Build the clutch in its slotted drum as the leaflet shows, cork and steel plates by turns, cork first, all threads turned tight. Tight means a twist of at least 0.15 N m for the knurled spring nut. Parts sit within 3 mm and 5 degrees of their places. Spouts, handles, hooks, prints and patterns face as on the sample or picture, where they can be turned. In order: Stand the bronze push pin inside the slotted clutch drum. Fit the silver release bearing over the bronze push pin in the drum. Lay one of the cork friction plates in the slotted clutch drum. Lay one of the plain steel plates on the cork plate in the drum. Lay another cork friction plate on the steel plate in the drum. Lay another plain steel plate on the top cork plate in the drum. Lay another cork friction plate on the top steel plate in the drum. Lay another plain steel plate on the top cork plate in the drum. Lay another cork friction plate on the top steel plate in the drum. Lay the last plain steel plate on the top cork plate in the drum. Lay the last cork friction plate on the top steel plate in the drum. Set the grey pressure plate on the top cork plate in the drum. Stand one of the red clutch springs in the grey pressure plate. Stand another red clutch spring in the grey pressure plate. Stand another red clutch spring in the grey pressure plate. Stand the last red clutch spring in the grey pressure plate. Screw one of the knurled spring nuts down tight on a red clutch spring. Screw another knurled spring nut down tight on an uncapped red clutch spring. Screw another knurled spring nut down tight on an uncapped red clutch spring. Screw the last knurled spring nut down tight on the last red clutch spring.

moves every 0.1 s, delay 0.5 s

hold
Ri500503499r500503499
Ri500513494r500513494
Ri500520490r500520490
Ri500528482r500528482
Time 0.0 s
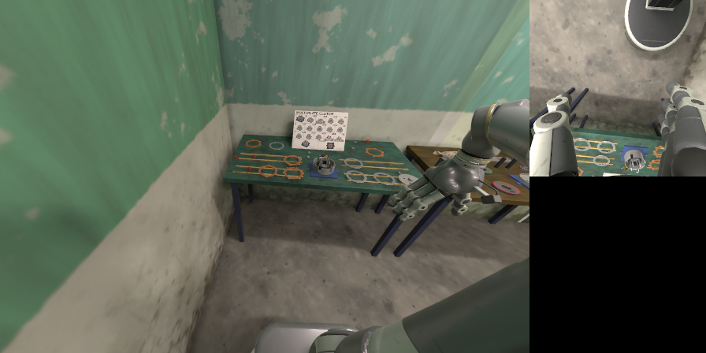C539 R625608346500600500400500502152t500408676i530590678m500590678r470590678e570531264

Ri500522485r500522485
Ri500515489r500515489
Ri500507494r500507494
hold
Ri500501498r500501498
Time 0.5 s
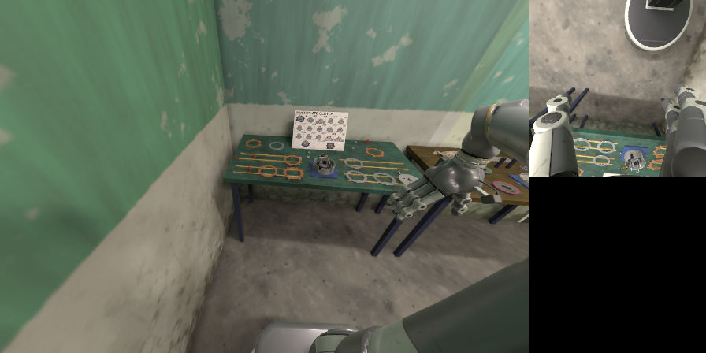C539 R625608346500600500400500502152t500408676i530605671m500590678r470605671e570531264

Ri500505496r500505496 B502500499
Ri500505496r500505496 B507500498
B515500495
Ri500502498r500502498 B523500493
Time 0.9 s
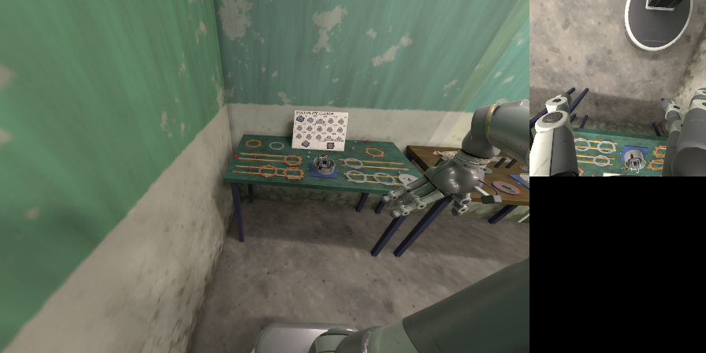C539 R625608346500600500400500502152t500407676i530623659m500590678r470623659e570531264

B530500490
B536500488
B542499486
B548499484
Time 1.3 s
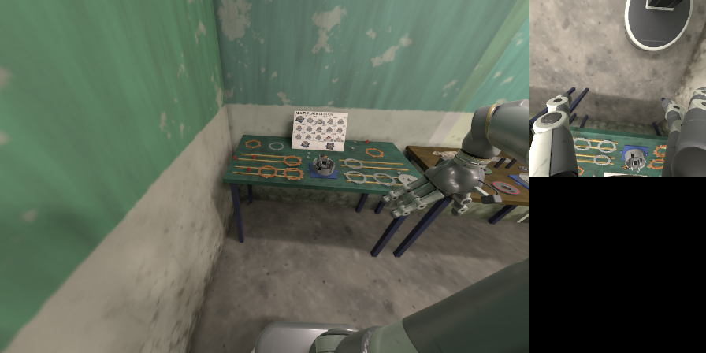C539 R625608346500600500400500502152t500407676i530624658m500590678r470624658e570531263

B554499484
B559499483
B562499481
B565499480
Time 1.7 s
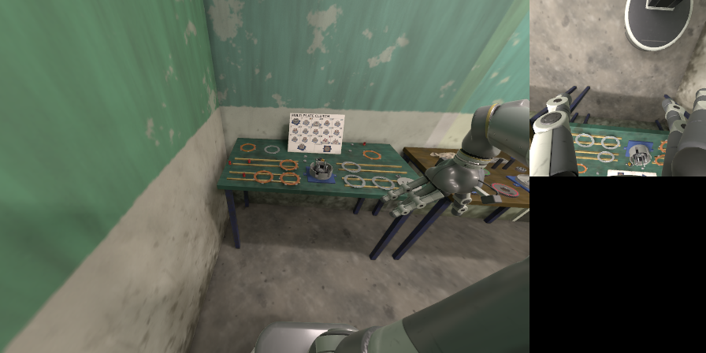C539 R625608346500600500400500502152t500407676i530624657m500590678r470624657e570531262

B568499479
B570499478
B571498477
B571498477
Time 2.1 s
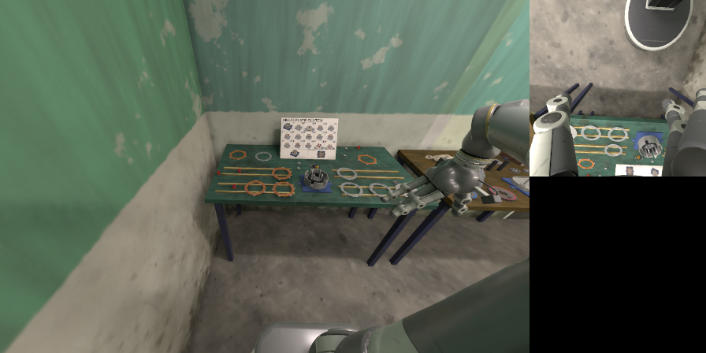C539 R625608346500600500400500502152t500407676i530624657m500590678r470624657e570531260

R501500499 B571499479
B569499480
B567498478
B564499479
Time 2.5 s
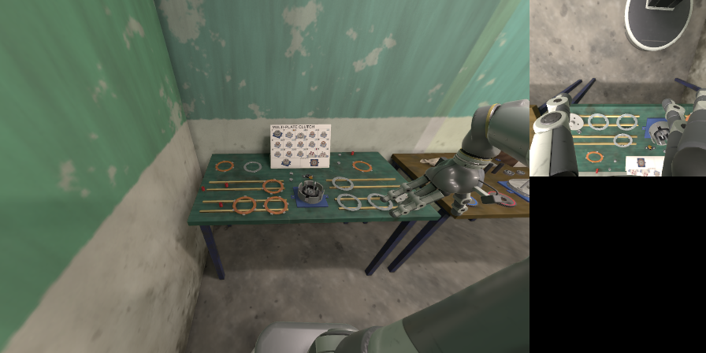C539 R625608346500600500400500502152t500407676i530625657m500590678r470625657e570531264

B561499483
R499500501 B557499483
B551499483
B546499486
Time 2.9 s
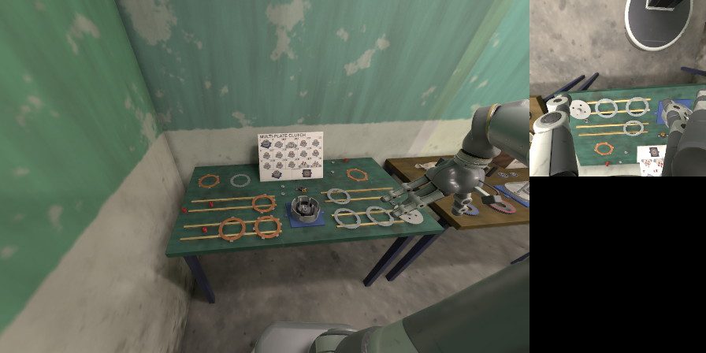C539 R625608346500600500400500502152t500407676i530625657m500590678r470625657e570531260

B540499488
B533499491
B526500493
B519500495
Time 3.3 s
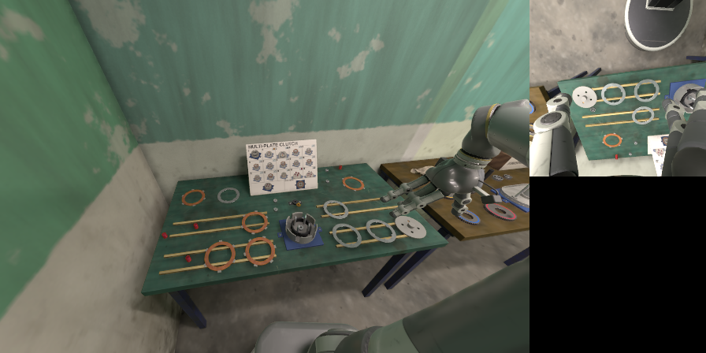C539 R625608346500600500400500502152t500407676i530625657m500590678r470625657e570531261

B512500496
hold
hold
hold
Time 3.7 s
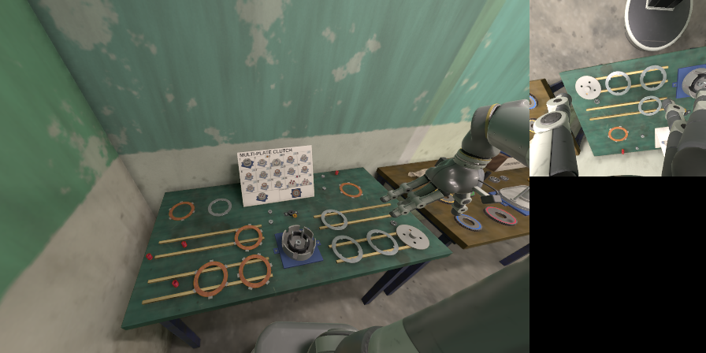C539 R625608346500600500400500502152t500407676i530625657m500590678r470625657e570531262

R500498500
R500494501e500494500
R500487500e501486500
R500481500e500480500
